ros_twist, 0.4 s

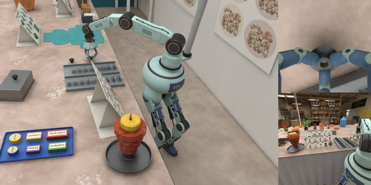R -605 -374 22, 1 1 -100, 98 20 1, 18, tips 0 -18 132, 15 8 132, -14 8 131. Base. Camera 1196 -1258 1060, -65 51 -56, 58 81 6

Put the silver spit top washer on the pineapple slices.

twist: {linear: {x: 0.196, y: -0.025, z: 0.129}, angular: {x: 0.19, y: -0.20, z: 0.19}}
gripper: {position: 0.004}
thumb: {thumb_x: 0.000, thumb_y: 0.000, thumb_z: 0.000}
index: {index_x: 0.000, index_y: 0.000, index_z: 0.000}
middle: {middle_x: 0.000, middle_y: 0.000, middle_z: 0.000}
cmd_vel: {linear: {x: 0.000, y: 0.000}, angular: {z: 0.000}}
